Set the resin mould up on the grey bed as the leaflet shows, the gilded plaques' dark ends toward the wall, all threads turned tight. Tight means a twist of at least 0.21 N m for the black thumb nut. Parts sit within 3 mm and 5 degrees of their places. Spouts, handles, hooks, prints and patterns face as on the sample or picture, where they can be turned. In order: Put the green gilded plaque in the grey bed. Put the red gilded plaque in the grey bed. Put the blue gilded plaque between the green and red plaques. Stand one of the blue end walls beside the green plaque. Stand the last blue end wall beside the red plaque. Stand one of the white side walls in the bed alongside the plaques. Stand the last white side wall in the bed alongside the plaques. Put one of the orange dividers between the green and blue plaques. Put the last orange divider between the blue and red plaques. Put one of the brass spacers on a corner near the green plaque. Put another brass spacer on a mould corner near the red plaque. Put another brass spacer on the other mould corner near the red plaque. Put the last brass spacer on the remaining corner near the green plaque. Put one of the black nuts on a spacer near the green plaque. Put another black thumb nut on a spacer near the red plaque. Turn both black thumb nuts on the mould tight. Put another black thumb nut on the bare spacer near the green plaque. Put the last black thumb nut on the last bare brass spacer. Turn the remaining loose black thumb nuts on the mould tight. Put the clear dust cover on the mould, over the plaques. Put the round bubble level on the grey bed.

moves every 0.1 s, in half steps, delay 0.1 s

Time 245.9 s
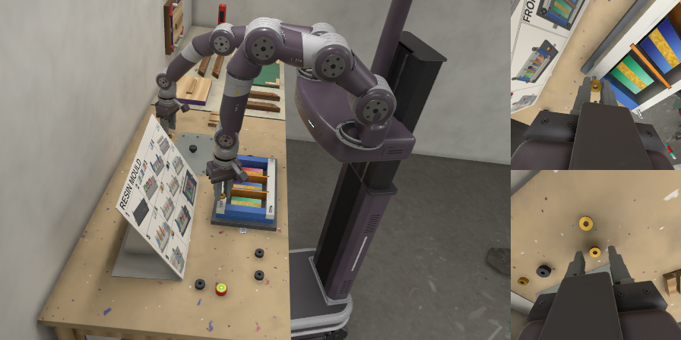C538 R441726586500600500536500593044e492621577 L501707476500600500590500544021e518582475

hold
hold
R505508497
R507518495500502500500
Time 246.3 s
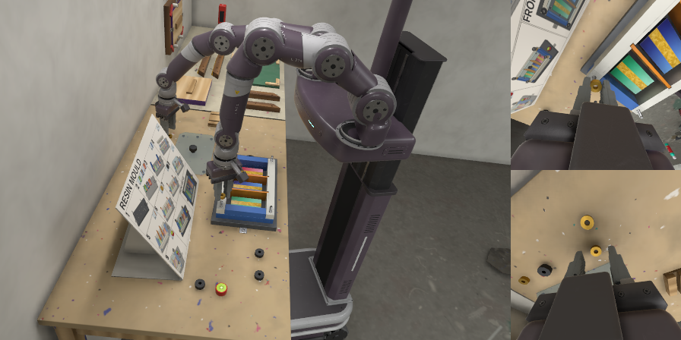C538 R441726585500600500536500593044e492620577 L501707476500600500590500544021e518582475

R507522495
R505520497
R502514498
R502508498500500500460
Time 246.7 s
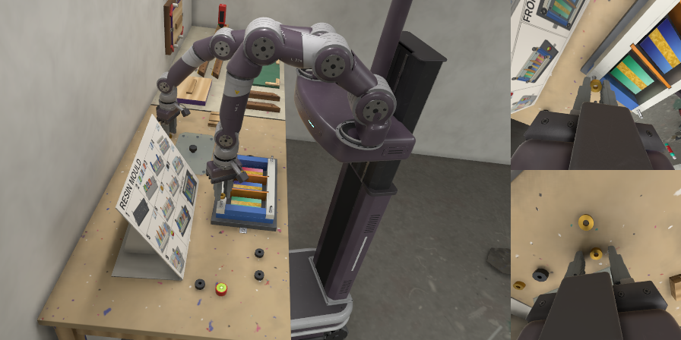C538 R442731584500600500537500593044e493625577 L501707476500600500590500544021e518582475

R502502498500500500460
R504500499500500500460
R502498498500500500490
R502496498500500500490
